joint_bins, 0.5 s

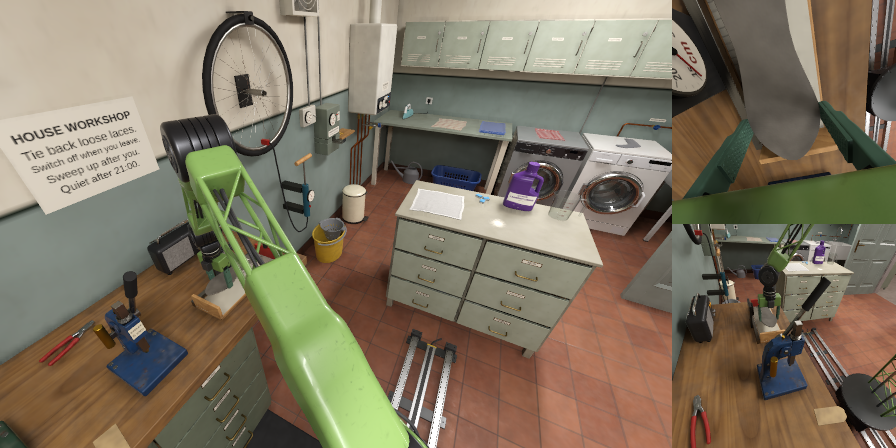R joints 0 56 94 0 30 65, 928 -7 97, 0 0 -100, -91 -41 0, 88. Torso joints 845. Camera 9 140 925, 65 -51 -56, -62 -78 0

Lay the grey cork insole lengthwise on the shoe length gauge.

128 128 128 128 127 128 191 128
